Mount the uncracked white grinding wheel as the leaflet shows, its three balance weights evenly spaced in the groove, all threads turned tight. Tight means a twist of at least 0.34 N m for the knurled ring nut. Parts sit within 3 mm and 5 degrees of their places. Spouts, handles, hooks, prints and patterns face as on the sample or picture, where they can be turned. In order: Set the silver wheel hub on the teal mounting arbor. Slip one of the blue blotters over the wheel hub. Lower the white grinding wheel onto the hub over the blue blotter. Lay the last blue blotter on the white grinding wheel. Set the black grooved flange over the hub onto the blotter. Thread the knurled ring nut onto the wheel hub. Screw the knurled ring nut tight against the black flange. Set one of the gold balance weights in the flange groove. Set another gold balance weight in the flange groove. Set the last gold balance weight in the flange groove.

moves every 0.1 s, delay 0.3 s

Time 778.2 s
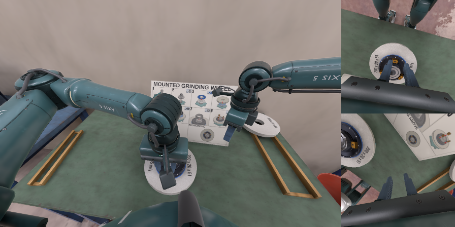C538 R549582321501600500561499579031e607509276 L493587293500600501401500511031e422533317

L493485491500500500540e495486495
L496492495500500500540e497492497
L498497498499500500535
hold
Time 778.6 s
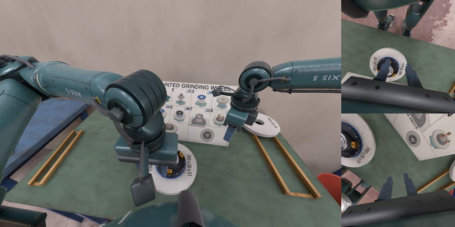C538 R549582321501600500561499579031e607509276 L487575285500600501401500511046e418526315

L500500500
hold
hold
hold
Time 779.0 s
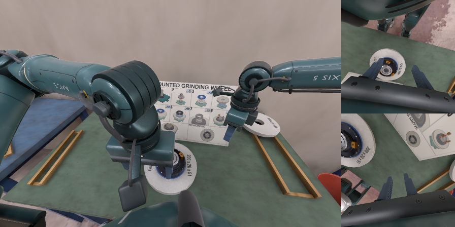C538 R549582321501600500561499579031e607509276 L486572283500600501401500511082e417524314

hold
hold
hold
hold
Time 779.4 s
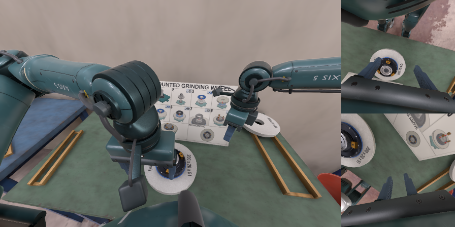C538 R549582321501600500561499579031e607509276 L486572283500600500401500511090e417524314

hold
hold
hold
hold
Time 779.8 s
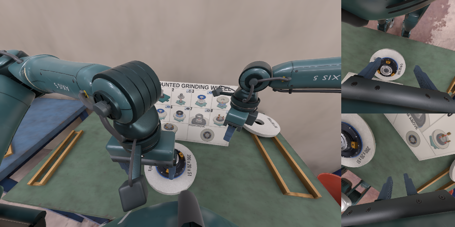C538 R549582321501600500561499579031e607509276 L486572283500600500401500511090e417524314

done
